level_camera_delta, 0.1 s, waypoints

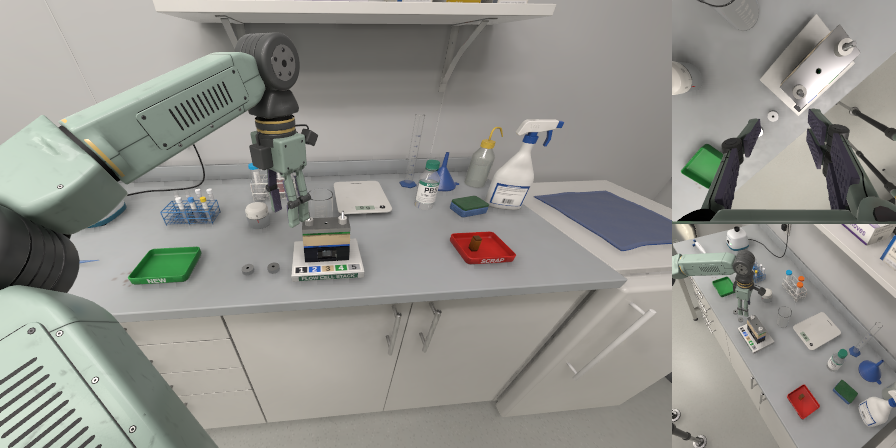R -98 259 427, 0 100 0, 75 0 -66, 57. Base. Camera 420, 0 57 82, 100 0 0

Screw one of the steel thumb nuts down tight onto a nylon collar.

R456580490500423500500 B500500500
